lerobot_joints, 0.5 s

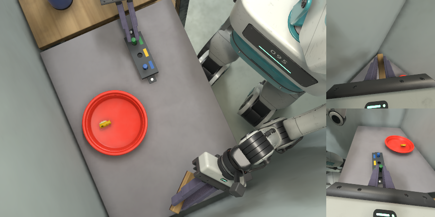R joints 83 122 -110 123 140 -47 -87, 296 -350 53, 46 66 -59, 81 -59 -3, 13. L joints 35 -13 -23 121 -14 -104 45, 558 65 209, 82 -11 -56, 21 -85 48, 21. Torso joints 292. Base. Camera 474 -67 1268, -6 -6 -100, -66 75 0
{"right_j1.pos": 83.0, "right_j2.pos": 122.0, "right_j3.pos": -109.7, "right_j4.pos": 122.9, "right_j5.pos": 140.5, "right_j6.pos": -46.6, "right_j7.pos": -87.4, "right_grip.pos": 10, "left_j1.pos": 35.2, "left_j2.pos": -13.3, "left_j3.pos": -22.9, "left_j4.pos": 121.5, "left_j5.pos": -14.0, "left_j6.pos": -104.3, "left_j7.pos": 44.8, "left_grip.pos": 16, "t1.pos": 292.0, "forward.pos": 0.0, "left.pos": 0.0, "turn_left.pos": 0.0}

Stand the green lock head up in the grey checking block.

{"right_j1.pos": 83.5, "right_j2.pos": 121.0, "right_j3.pos": -112.0, "right_j4.pos": 122.2, "right_j5.pos": 140.6, "right_j6.pos": -45.3, "right_j7.pos": -89.0, "right_grip.pos": 0, "left_j1.pos": 35.2, "left_j2.pos": -13.3, "left_j3.pos": -22.9, "left_j4.pos": 121.5, "left_j5.pos": -14.0, "left_j6.pos": -104.3, "left_j7.pos": 44.8, "left_grip.pos": 0, "t1.pos": 292.0, "forward.pos": -0.2, "left.pos": 0.0, "turn_left.pos": 0.0}
